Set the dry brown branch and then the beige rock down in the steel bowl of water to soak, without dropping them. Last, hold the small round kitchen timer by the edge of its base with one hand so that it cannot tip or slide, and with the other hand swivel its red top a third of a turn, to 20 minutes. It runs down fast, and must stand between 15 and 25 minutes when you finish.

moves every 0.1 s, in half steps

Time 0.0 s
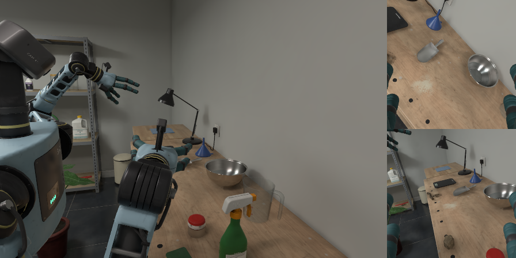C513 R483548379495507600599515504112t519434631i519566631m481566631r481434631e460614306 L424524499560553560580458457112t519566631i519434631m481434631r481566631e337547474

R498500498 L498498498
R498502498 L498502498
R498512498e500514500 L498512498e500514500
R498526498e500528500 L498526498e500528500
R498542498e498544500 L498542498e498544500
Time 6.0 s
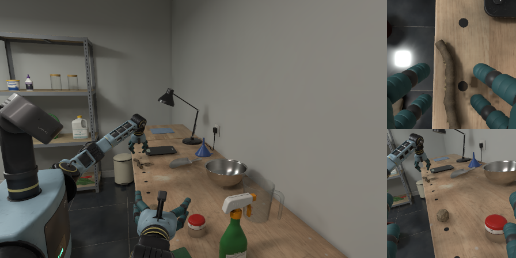C513 R482585379495507600599515504112t519434631i519566631m481566631r481434631e460651306 L415616577485589544595500532042t519529631i519471631m481471631r481529631e381595496

L495596509498502500500
L495586507
L498570504
L498544502
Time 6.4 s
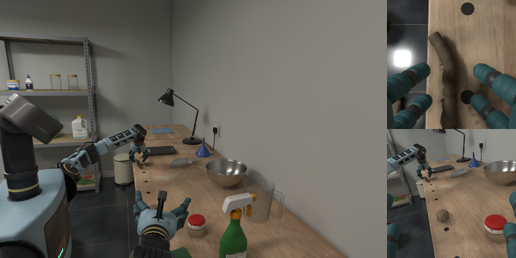C513 R483585379495507600599515504112t519434631i519566631m481566631r481434631e460651306 L415631578485589543595501531042t519529631i519471631m481471631r481529631e377596496

L498526498
hold
hold
hold
L498496498500502500500
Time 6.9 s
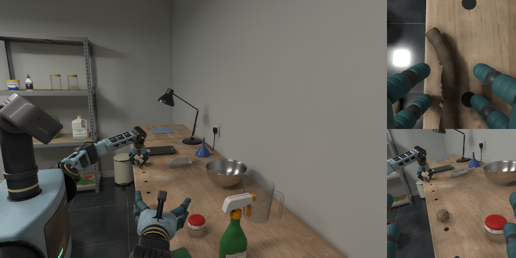C513 R483585379495507600599515504112t519434631i519566631m481566631r481434631e460651306 L415633578486589543595500531042t519529631i519471631m481471631r481529631e376596495

L498494498
hold
L498494498502502498500
hold
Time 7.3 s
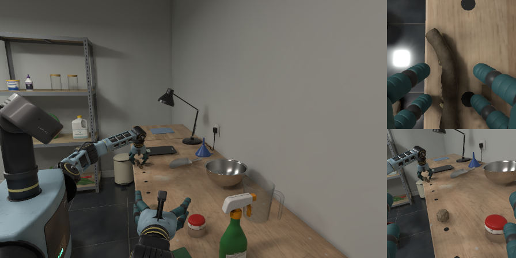C513 R483585379495507600599515504112t519434631i519566631m481566631r481434631e460651306 L415633579486589543595500530042t519529631i519471631m481471631r481529631e375596495

hold
L498498496500500500500
hold
L498498498
hold
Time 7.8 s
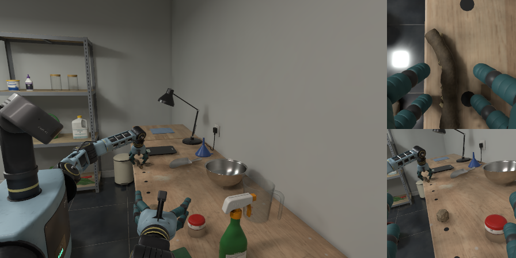C513 R483585379495507600599515504112t519434631i519566631m481566631r481434631e460651306 L415633579487589544595500530042t519529631i519471631m481471631r481529631e375595495

hold
Lm500510501r500490501
Lm500516497r500484497
Lm500516497r500484497
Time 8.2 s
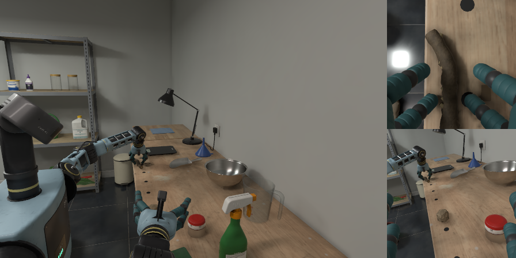C513 R483585379495507600599515504112t519434631i519566631m481566631r481434631e460651306 L415633579487589544595500530042t519529631i519471631m481481631r481519630e375595495

Lm500516495r500484495
Lm500514496r500486496
Lm500515495r500485495
Lm500515494
Lr500485494
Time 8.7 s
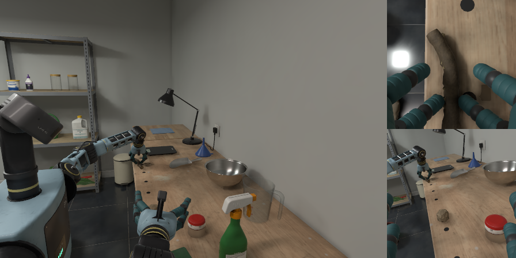C513 R483585379495507600599515504112t519434631i519566631m481566631r481434631e460651306 L415632579487589544595500530042t519529631i519471631m481485630r481515630e375595495

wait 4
L500500498
hold
hold
hold
L498490498
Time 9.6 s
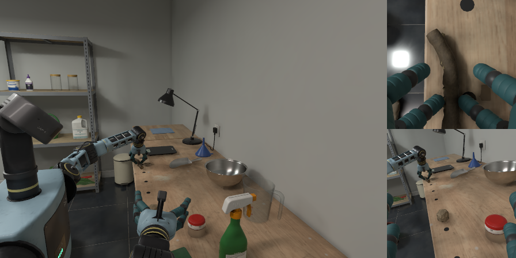C513 R482585379495507600599515504112t519434631i519566631m481566631r481434631e460651306 L415632579487589543595500530042t519529631i519471631m481485630r481515630e375595495

L500476496
L505454495
L513432490500502498500
L534418482502504496500
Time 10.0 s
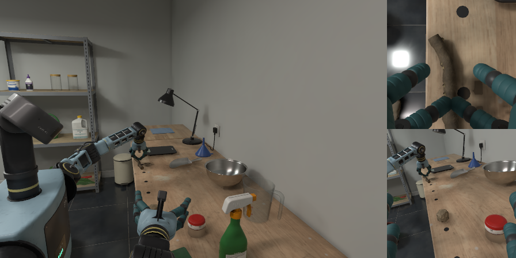C513 R483585379495507600599515504112t519434631i519566631m481566631r481434631e460651306 L416625578487589543596499529042t519529631i519471631m481494626r481506627e377596496

L558414471503506492500m500506497
L582418457503508490500
L567442464503506492500
L539468476
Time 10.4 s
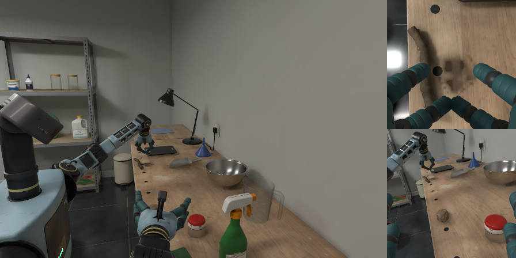C513 R483585379495507600599515504112t519434631i519566631m481566631r481434631e460651306 L428613573493589545597495526042t519529631i519471631m481494626r481506627e385597496

hold
hold
hold
hold
L492502499m500477505r500523504
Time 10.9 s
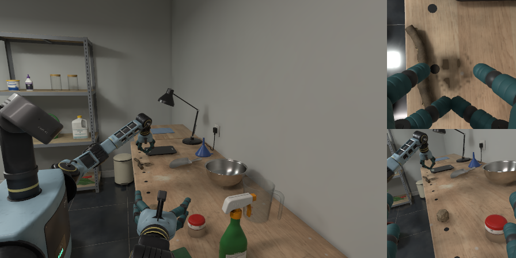C513 R482585379495507600599515504112t519434631i519566631m481566631r481434631e460651306 L428612572493589545597494525042t519529631i519471631m481494626r481506627e386597496

L483506504500498502500
L468516512500496504500r500521504
L457522519499494506500
L449530522499494506500
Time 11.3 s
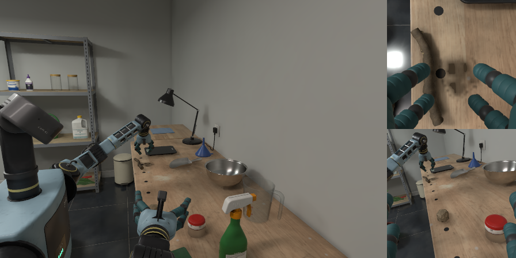C513 R483585379495507600599515504112t519434631i519566631m481566631r481434631e460651306 L424615574491589545596496527042t519529631i519471631m481473631r481527631e384597496

L447534524497494506500
L453540519
L464544514500496504500
L477550507
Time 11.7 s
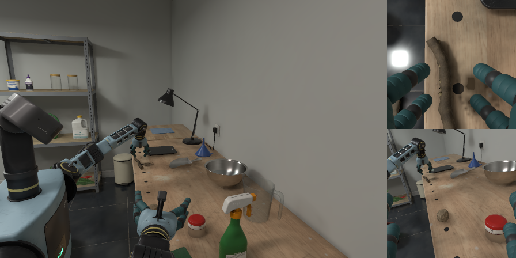C513 R482585379495507600599515504112t519434631i519566631m481566631r481434631e460651306 L417621578488589543596499530042t519529631i519471631m481471631r481528631e380596496

L488552501
L494548497
L497542496
L496528498
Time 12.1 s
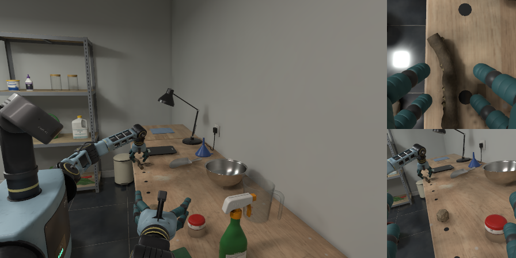C513 R483585379495507600599515504112t519434631i519566631m481566631r481434631e460651306 L415630579486589544595500530042t519529631i519471631m481471631r481528631e376596496

L498518498
hold
hold
hold
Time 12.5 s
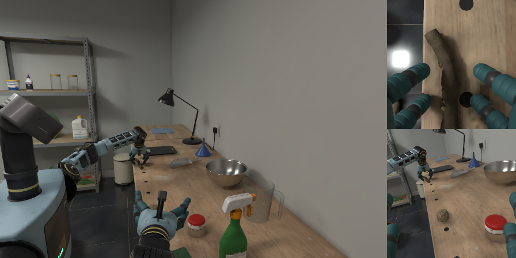C513 R483585379495507600599515504112t519434631i519566631m481566631r481434631e460651306 L415633579486589544595500530042t519529631i519471631m481471631r481528631e376596495

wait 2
Lm500508500r500493500
Lm500512500r500488500
Lm500516497r500484497
Lm500516496r500484496
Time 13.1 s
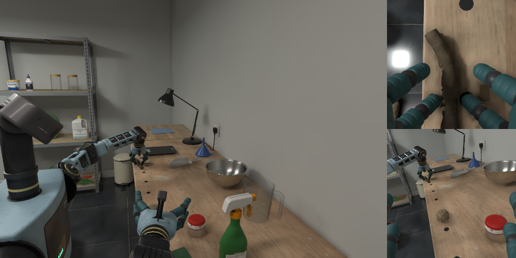C513 R483585379495507600599515504112t519434631i519566631m481566631r481434631e460651306 L415633579486589544595500530042t519529631i519471631m481483630r481517630e376596495

Lm500516495r500485495
Lm500516494r500485494
Lm500517493r500484493
Lm500516493
hold
Lr500484493
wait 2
L498488498
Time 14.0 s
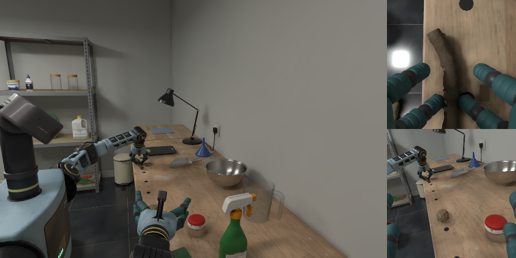C513 R483585379495507600599515504112t519434631i519566631m481566631r481434631e460651306 L415633579486589544595500530042t519529631i519471631m481485630r481515630e376596495

L500476496
L505454495
L515434490500502498500
L535420480500504496500
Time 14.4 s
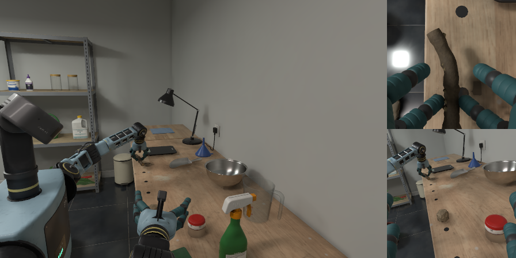C513 R482585379495507600599515504112t519434631i519566631m481566631r481434631e460651306 L417625578487589544595499530042t519529631i519471631m481485630r481515630e378596496

L556412468503506492500
L584416456503508490500
L603420446506510487500
L618430440506512487500
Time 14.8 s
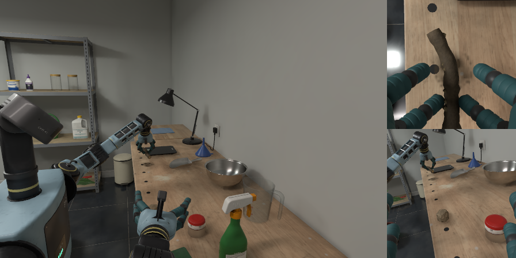C513 R483585379495507600599515504112t519434631i519566631m481566631r481434631e460651306 L431611571495589546597493525042t519529631i519471631m481485630r481515630e386597496

L624436436506514485500e567496496
L631448435506514485500e565486496
L633456433506514483500e561484493
L633466433506514483500
